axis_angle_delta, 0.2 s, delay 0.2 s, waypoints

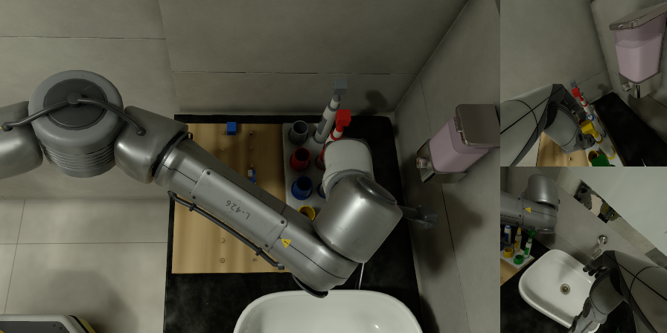R 619 61 388, 0 0 -100, 100 0 0, 104, tips 9 -10 133, 25 112 135, 7 113 135, -11 113 131. L 819 400 241, 18 3 -98, 2 -100 -3, 19, tips 15 -26 134, 16 -75 135, 7 -49 77, -11 -44 69. Camera 622 135 926, 4 39 -92, 100 0 5

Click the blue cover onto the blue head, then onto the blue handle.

right position: 0.0 0.0 0.0; rotation: 0.59 -0.79 -0.16 0.1
left position: -2.0 3.0 3.0; rotation: -0.63 0.77 0.06 0.7; gripper: 1.8; thumb: 0.0 0.0 0.0; index: 0.1 0.0 0.0; middle: -0.1 0.0 0.2; ring: -0.1 0.0 0.2
